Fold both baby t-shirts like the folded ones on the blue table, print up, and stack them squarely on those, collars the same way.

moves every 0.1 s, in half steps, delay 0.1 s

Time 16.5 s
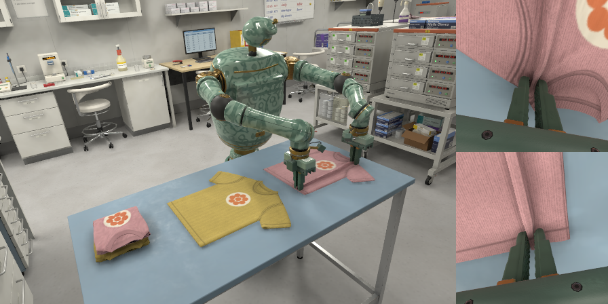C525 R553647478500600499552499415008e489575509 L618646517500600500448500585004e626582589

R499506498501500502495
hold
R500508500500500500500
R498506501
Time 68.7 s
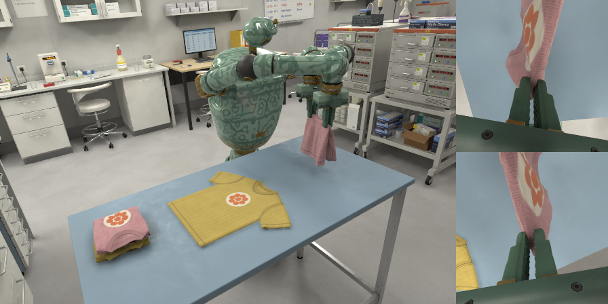C525 R582598502499600506598500521008e516545526 L575597529502600490402500479007e622550589

R491478508500534500500 L523480514502534499500e522512515
R489480511502534499500 L523480512500534500500
R489482509502534499500 L524482509500532500500
R489484511500532500500 L523484508500532500500
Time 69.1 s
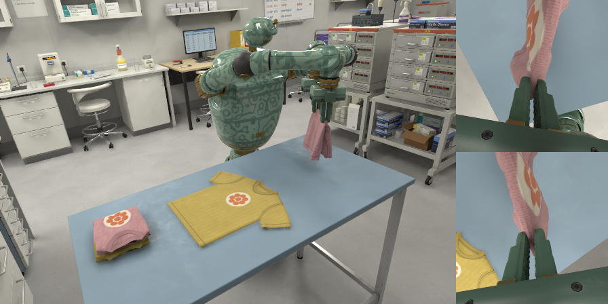C525 R580594504500600507600500497008e512542526 L580592532500600491400500503007e626551592

R488488512500530500500 L520488507500532500500
R487490510503530501500 L517490504500530500500
R489490509503528501500 L516492502499528498500
R489492509500528500500 L516492502499528498500
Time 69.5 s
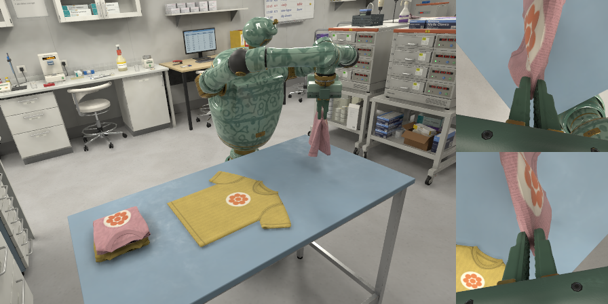C525 R578591505501600507597501475008e508539524 L584590533497600491403500525007e629553594

R489494509500526500500 L514494503502528499500
R489494509502526499500 L513494501500526500500
R489494511502526499500 L513494499500526500500
R489494511500526500500 L513494499500526500500
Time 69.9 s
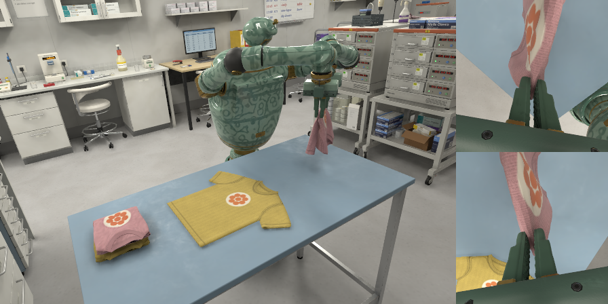C525 R576590507503600507590500457008e505538523 L588589533496600492410500543006e630555594

R489494511500526500500 L513494499500526500500
R489494511500524500500 L512496497500524500500
R489496511500524500500 L512496497499524498500
R492496512500524500500 L509496496499524498500e498514494
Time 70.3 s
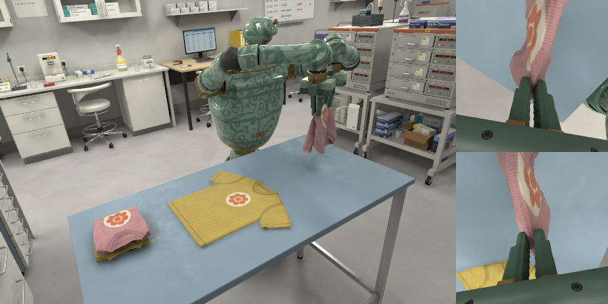C525 R574589509504600506581500441008e501536522 L590588532494600493419500559006e631557595

R492496512502524499500 L509496496500524500500
R492496512502524499500 L509496496500524500500
R491496510500522500500 L509496496500524500500
R491496510500522500500 L507496495500522500500
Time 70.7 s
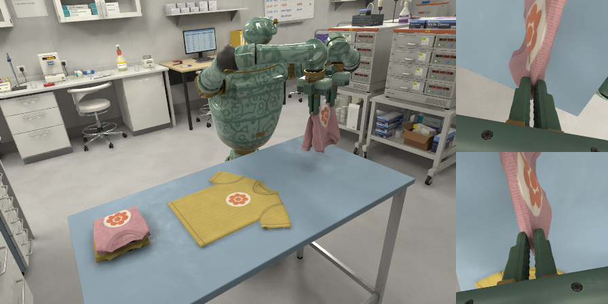C525 R572589511506600506569500428008e498535521 L593588531494600494431500572006e631559594

R493498509500520500500 L507498495500520500500
R493498509500520500500 L506498493499520498500
R494498511500520500500 L506498493499520498500
R494498511500518500500 L505498496500518500500
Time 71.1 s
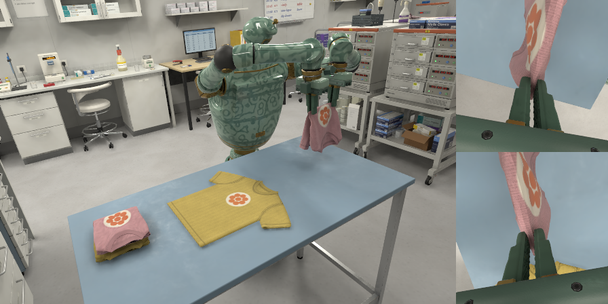C525 R571589513506600505559500419008e496535520 L594587530493600495441500581006e630560593

L502498499500512500500
hold
hold
hold
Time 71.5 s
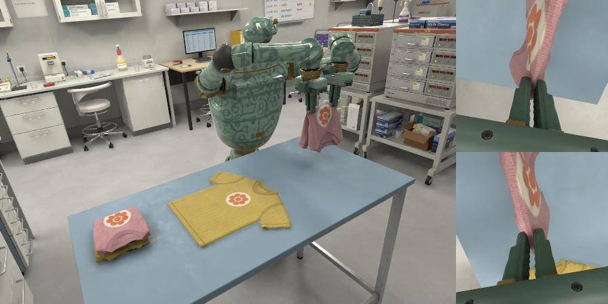C525 R570589514507600504552500415008e494534520 L595587529493600495448500586006e629561592

hold
hold
hold
hold
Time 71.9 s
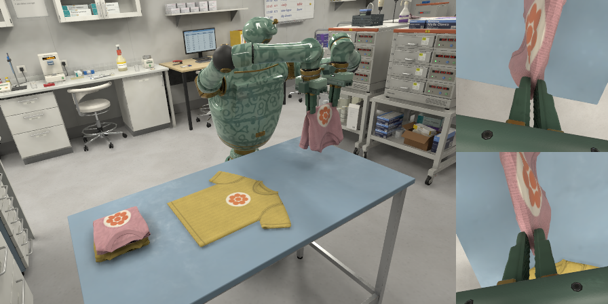C525 R570589514507600504553500415008e494534520 L595587529493600495448500585006e629561592

hold
hold
hold
hold
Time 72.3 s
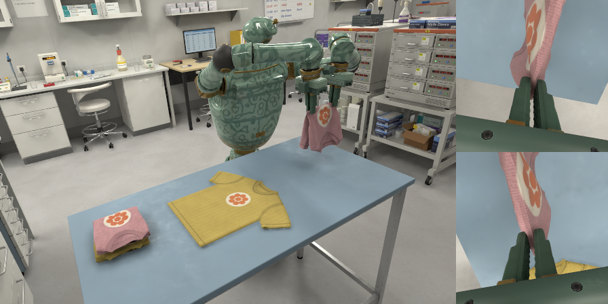C525 R570589514507600504553500415008e494534520 L595587529493600495448500585006e629561592

hold
hold
hold
hold
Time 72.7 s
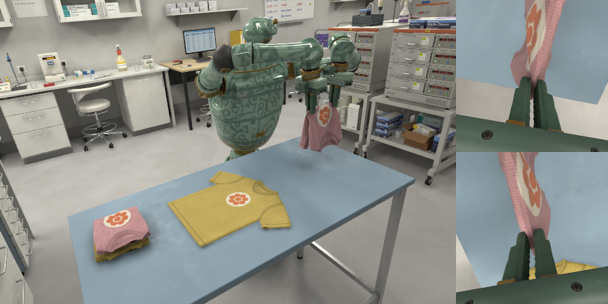C525 R570589514507600504553500415008e494534520 L595587529493600495448500585006e629561592

B500499500
B499496500
B498491500
B498486500
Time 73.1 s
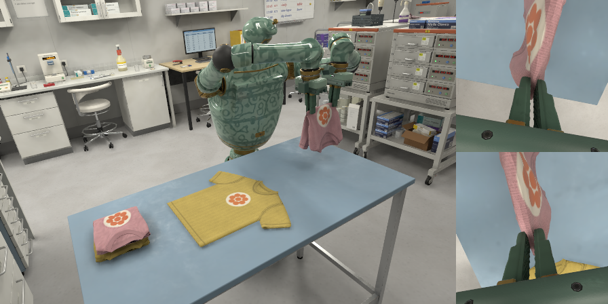C525 R570589514507600504553500415008e494534520 L594587529493600495448500585006e629561592

B497481500
B496477501
B495473501
L498498501 B495468501
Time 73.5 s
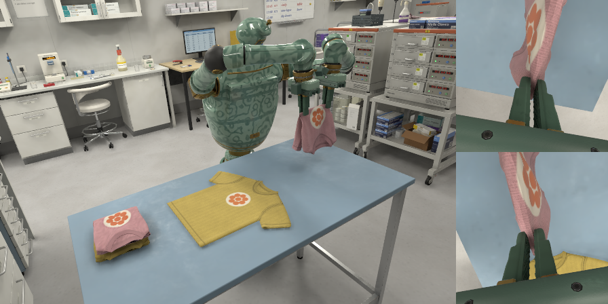C525 R562589511507600504553500415008e487534517 L586587526493600495448500585006e622561589

B494464500
B494460500
B493457501
B492453501
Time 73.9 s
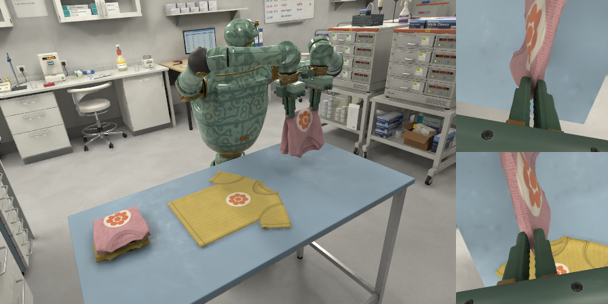C525 R548589505507600504553500415008e474534512 L572587520493600495448500585006e608561584

B492450501
B491447501
B491444501
B490441501
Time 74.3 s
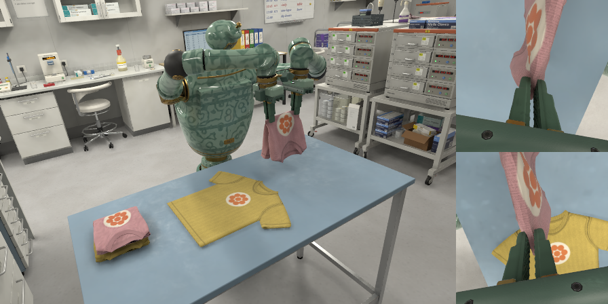C525 R528589497507600504553500415008e455534504 L552587512493600495448500585006e589561577

B490439501
B490438501
B489436501
B489435501
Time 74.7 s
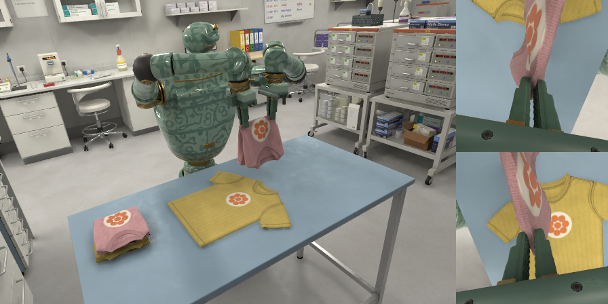C525 R504589488507600504553500415008e431534495 L528587503493600495447500585006e566561567

B489433501
B489433500
B489433501
B489433501
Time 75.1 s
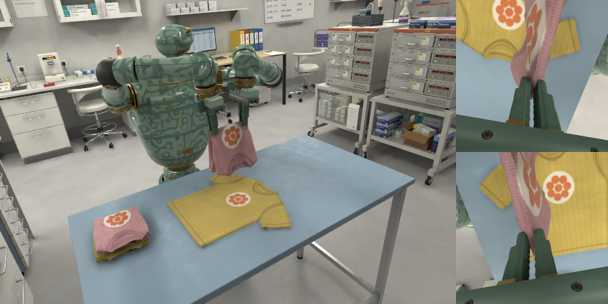C525 R478589478507600504554500416008e406534484 L503587493493600495447500585006e540561557

B489433501
B489434501
B489435501
B489437501
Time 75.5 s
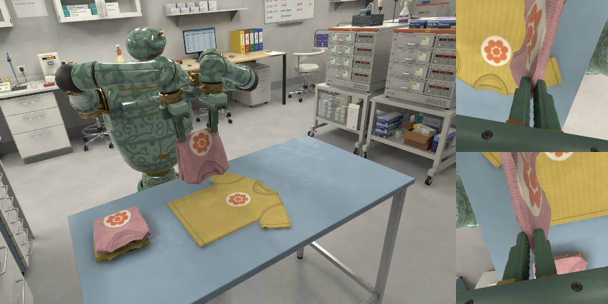C525 R453589467507600505554500416008e380534473 L477587482493600495447500585006e514561547

B490438501
B490440501
B491442501
B491444501
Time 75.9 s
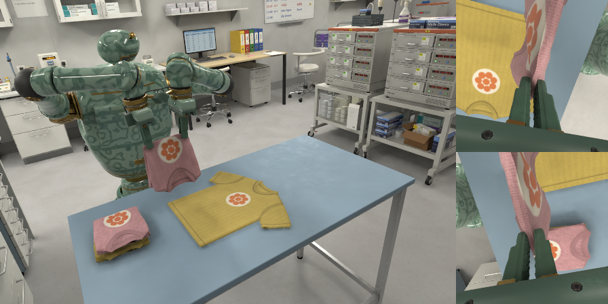C525 R429589458507600505554500416008e356534464 L453587473493600495447500585006e490561537

B491448501
B491451500
B493455500
B493457501
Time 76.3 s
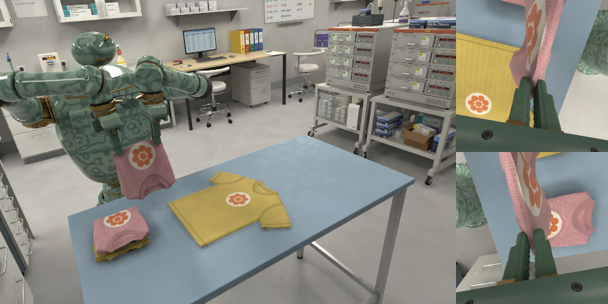C525 R409589450507600505554500416008e336534455 L433587465493600495447500584006e469561529

B494461501
B494466500
B495470500
B496474501
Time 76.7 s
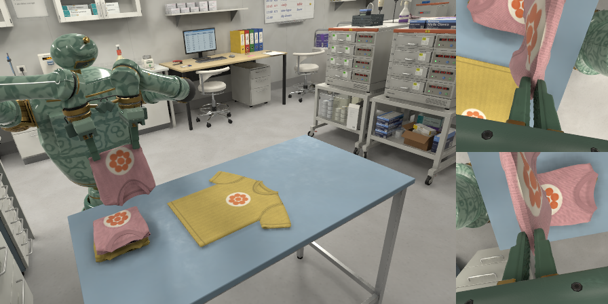C525 R395589443507600505554500416008e320534449 L419587459493600495446500584006e454561523

B497478501
B497483500
B497487500
B498492500
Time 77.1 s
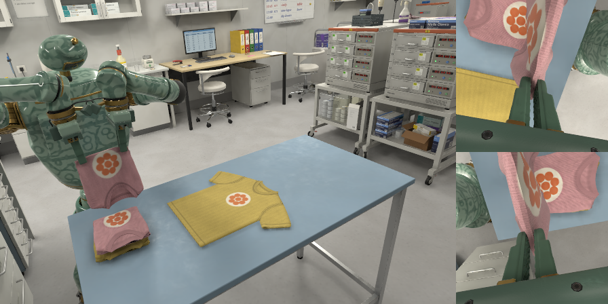C525 R388589440507600505554500416008e312534445 L412587456493600495446500584006e445561519

hold
hold
hold
hold
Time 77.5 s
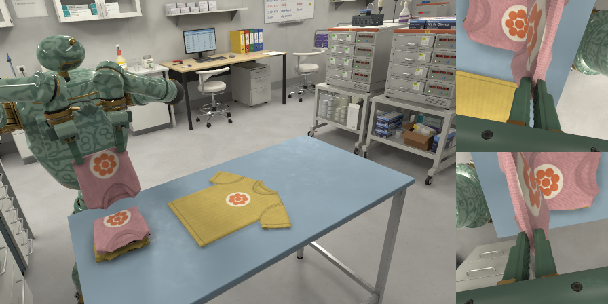C525 R386589440507600505554500416008e310534444 L410587455493600495446500584006e443561519

hold
hold
hold
hold
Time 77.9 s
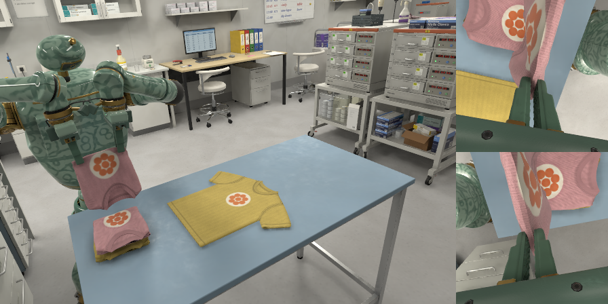C525 R386589440507600505554500416008e310534444 L410587455493600495446500584006e443561519

hold
hold
hold
hold
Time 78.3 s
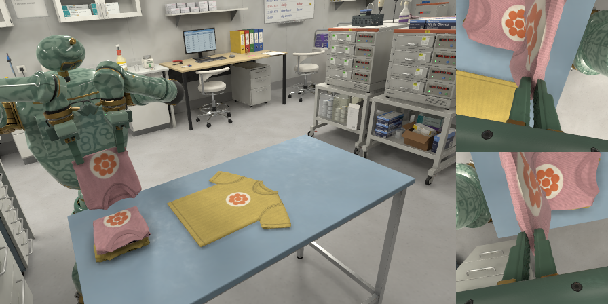C525 R386589440507600505554500416008e310534444 L410587455493600495446500584006e443561519

hold
R503500492497500497500 L503500492497500497500
R506500484491502495500 L508500483491500495500
R509502476488502492500 L511502476488502492500
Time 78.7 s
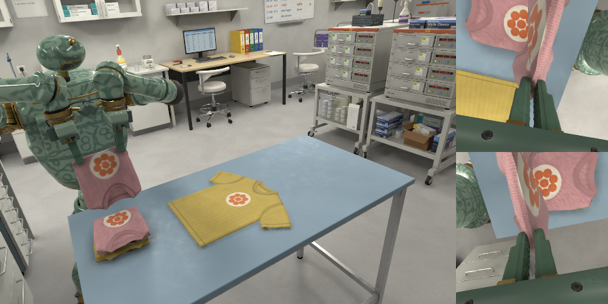C525 R386589439508600503554498416008e310534444 L410588454494600494446502584006e443561518

R513502475487502490500 L512504473485502491500
R515504470485502489500 L514504468485500491500
R515504465483504490500 L517502464483500490500
R517504462482504488500 L518504462482502488500
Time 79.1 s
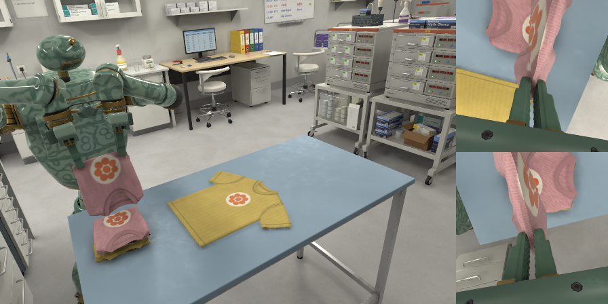C525 R389590433514599493553486416008e309535444 L413588448500599484447514584006e442564517

R518504462481502486500 L518504460479502487500
R519504459479502487500 L519504459479500487500
R519504459478504485500 L521504458478500485500e489538489
R519504459478504485500 L520504456478502485500
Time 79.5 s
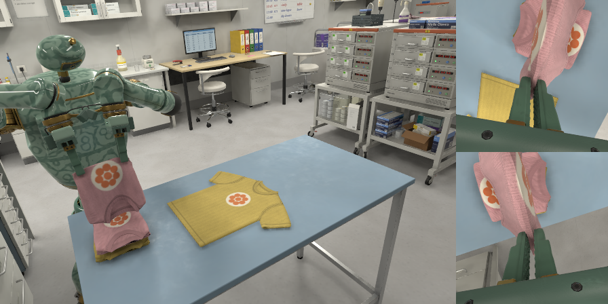C525 R393591424523595479549470418008e308536443 L417590439508595470449530581006e440570515

R517506458480504485500 L520504456478502485500
R519504457481502486500 L520504456478500485500
R518504462481502486500 L519504459479500487500
R519504463481502486500 L518504462479500487500
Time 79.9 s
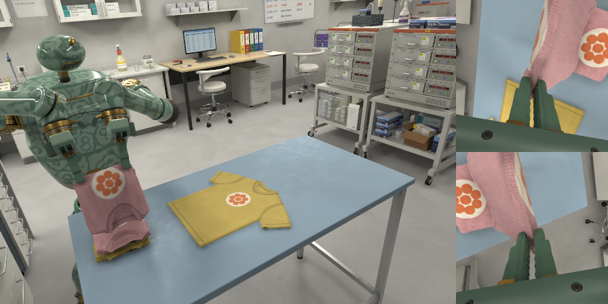C525 R397592415531589466543455422008e308539441 L422591430517589457454546576006e437577513

R515504465481504486500 L517504462482500488500
R514502466482504488500 L514504466482502488500
R513502470485502489500 L513502470485502489500
R511502476488500492500 L513500475487500490500
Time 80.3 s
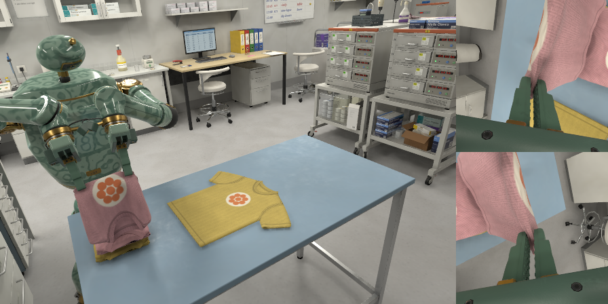C525 R401593408538580454537441428008e308541440 L425592422524581446459558570006e436581512

R509502481491500493500 L510502478489500494500
R504500489
hold
L501496502499500498500
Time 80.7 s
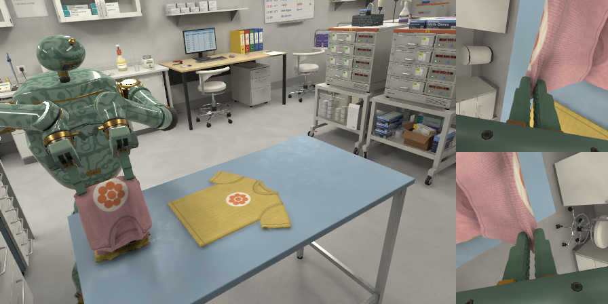C525 R402594404541576450535436431008e308543439 L427593418527577442461564566006e435583512

hold
hold
hold
hold
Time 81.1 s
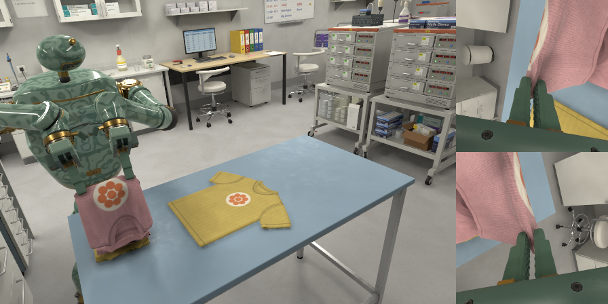C525 R402594404541576450535436431008e308543439 L427592418527577442461564566006e435582512

hold
hold
R500498500
hold
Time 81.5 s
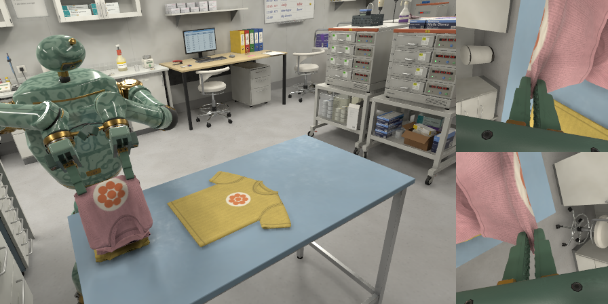C525 R402594404541576450535436431008e308543439 L427592418527577442461564566006e435582512

hold
hold
hold
hold
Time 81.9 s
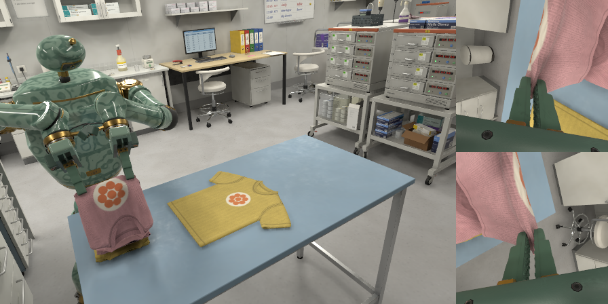C525 R402594404541576450535436431008e308543439 L427592418527577442461564566006e435582512

hold
hold
hold
hold
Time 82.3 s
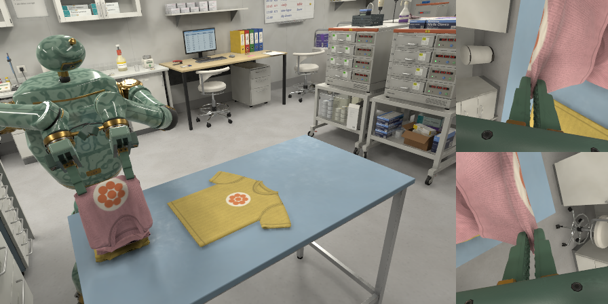C525 R402594404541576450535436431008e308543439 L427592418527577442461564566006e435582512

hold
hold
R504500494499502498500 L503500492
R506500484 L509502485497500499500
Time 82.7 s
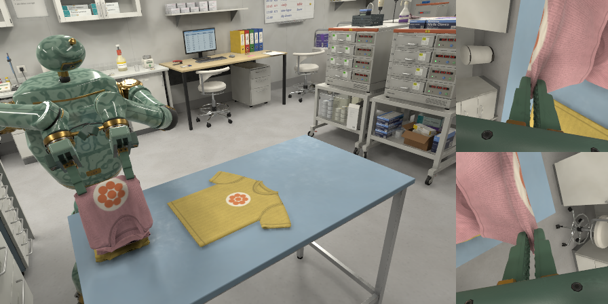C525 R402594404541576450534436431008e308543439 L427592418527577442461564566006e435582512

R509504481 L511504480
R509506481 L510508483
R510508483497500499500 L508508483
R510510483 L508510483
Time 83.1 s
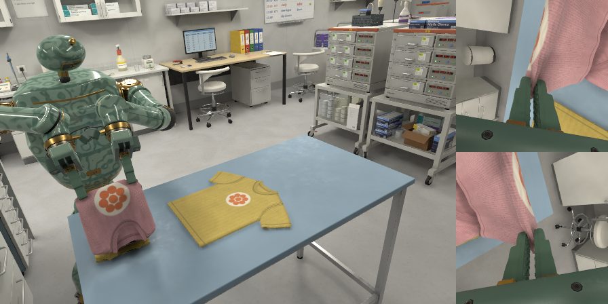C525 R405595400541576450534436431008e310545439 L430594414527576441461565566006e434582511

R509514485 L508514483
R509516485 L509518485
R506518489 L507520491
R502520495 L503518497
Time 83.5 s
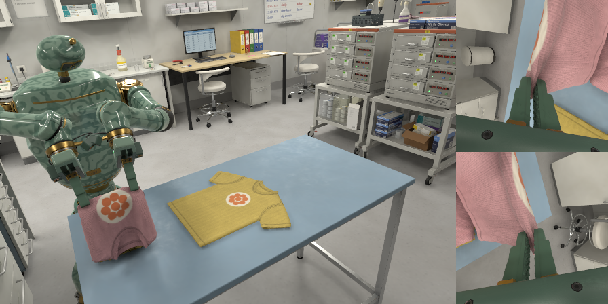C525 R407599397541575449533435431008e313548439 L432597411527576441461565566006e432582509

R494516507 L495516509
R489512520 L488512518
R485508526e487486499 L485506526
R485504526 L486504528
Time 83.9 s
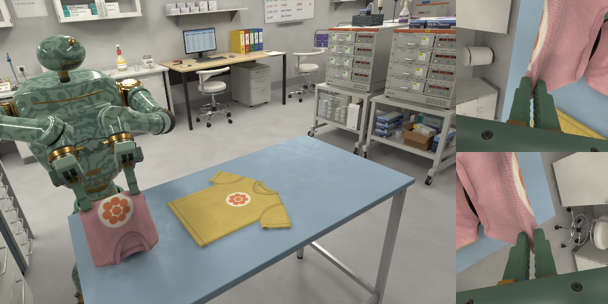C525 R406602399541575449533435432008e312550439 L430601412527576441461565566006e433585511

R485500526 L486500528
R485502526 L485504526
R485502526 L486502523
R485504526 L485502526
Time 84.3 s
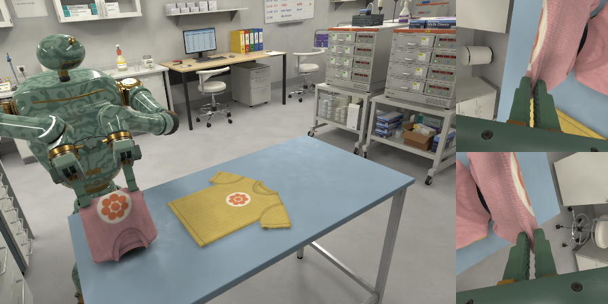C525 R403603404542575449533435432008e309547438 L428602418527576441461565565006e435588514

R485504526 L485504526
R487504525 L487506525
R488506523 L486506523
R488508523501500502500 L486506523
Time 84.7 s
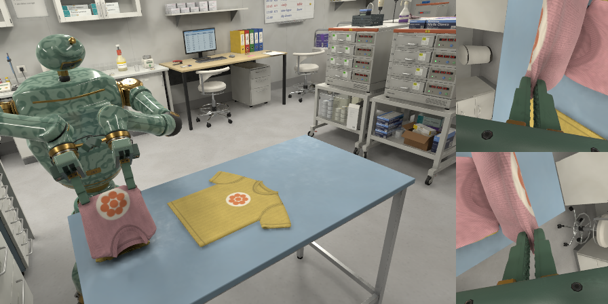C525 R400604409542575449533435432008e306546438 L425603423527576441461565565006e437590516

R488508523 L488508523
R488508523 L489508520503500501500
R489510520503500501500 L489508520
R488510518 L488510518
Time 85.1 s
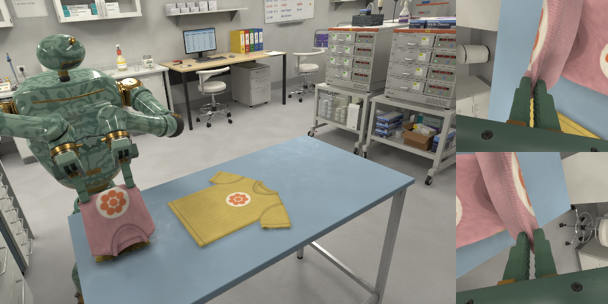C525 R397606413541576449534436431008e305545438 L422605427527576441461564566006e439592518

R490510517 L490512517
R492510517 L492510517503500501500
R494506511 L494504511
hold
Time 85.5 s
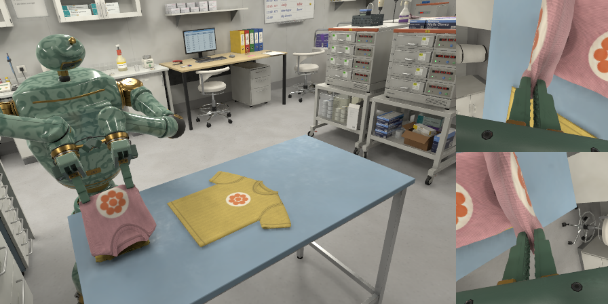C525 R396608417541576450534436431008e304545437 L421607431527577442461563567006e440594520

hold
R500498500
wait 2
R497504508503500501500 L495504509
R492510517 L492512517
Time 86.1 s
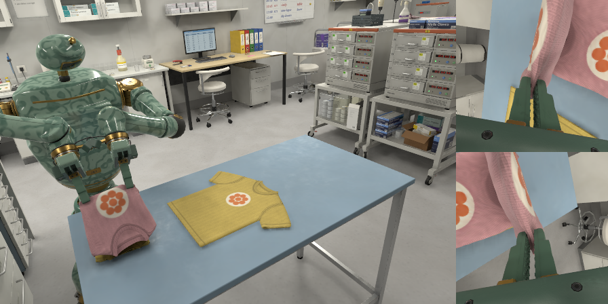C525 R395608417541577450534437431008e304546437 L420607431527577443461563567006e440594520

R489516520501500502500 L489516520
R487518521501500502500 L489518520
R487520521e497520493 L489520520501500502500
R488520523 L488522523503500501500
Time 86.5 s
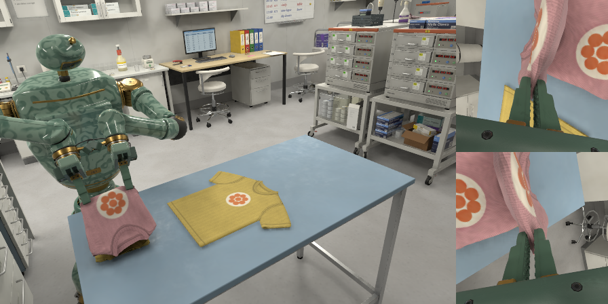C525 R393612421540578451535438430008e303546437 L418611434527577442460563567006e441596522

R489522520503500501500 L488524523503500501500
R489522520 L487522521503500501500
R487526521503500501500 L489524520
R487528521503500503500e498518494 L489526520503500501500
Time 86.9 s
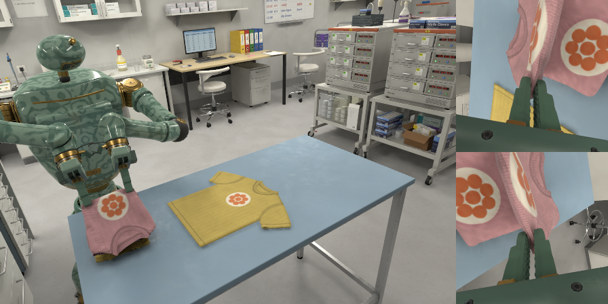C525 R391617425539578452535439429008e302550436 L416616439526579444460561568006e441600524

R489528520e499530492 L489528520503500503500
R491528519503500503500 L489526520
R492526517 L490528517503500501500
R492524517503500501500 L492526517503500501500
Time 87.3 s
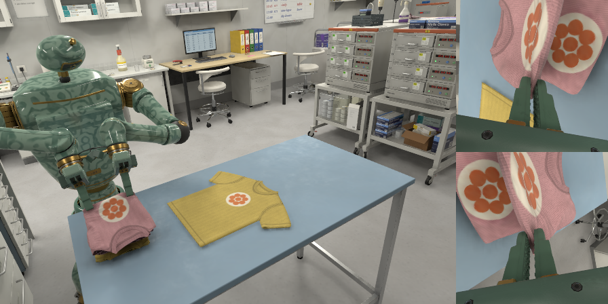C525 R389623429538580454536442427008e302555434 L414622443525580445459560569006e442603527

R490526517 L491524515503500501500
R491526515503500501500 L491524515503500501500
R492522512 L492522512503500501500
R494518511 L494520511
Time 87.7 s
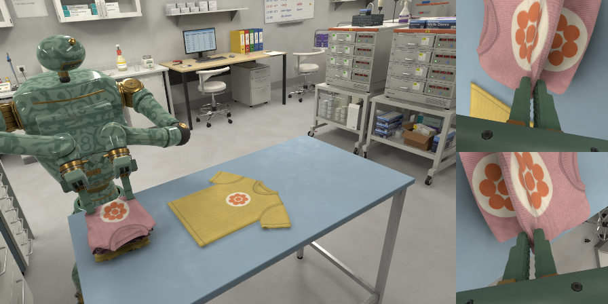C525 R387628432537581455537443427008e302558434 L412627445524581447458558570006e442606529

R494512507e499514498 L495512509
Re497508499
hold
R501498502
